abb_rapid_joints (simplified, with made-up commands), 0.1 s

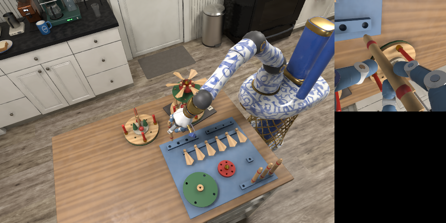R joints -11 39 12 73 -40 51 68, 707 112 192, 48 -24 -85, 74 -40 53, 21, tips 0 -26 146, 14 5 148, -13 6 148. Torso joints 571. Base. Camera 864 640 1033, -16 -59 -79, -93 37 -8
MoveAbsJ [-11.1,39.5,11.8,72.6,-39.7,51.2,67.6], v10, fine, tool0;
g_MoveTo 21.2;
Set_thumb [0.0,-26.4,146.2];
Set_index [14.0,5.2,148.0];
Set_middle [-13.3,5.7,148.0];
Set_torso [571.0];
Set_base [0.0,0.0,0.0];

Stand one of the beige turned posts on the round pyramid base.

MoveAbsJ [-5.8,43.4,11.9,68.1,-38.3,48.9,61.4], v400, fine, tool0;
g_MoveTo 6.5;
Set_thumb [0.0,-26.6,146.3];
Set_index [5.6,3.2,144.7];
Set_middle [-4.2,4.6,144.6];
Set_base [-0.1,0.0,0.0];
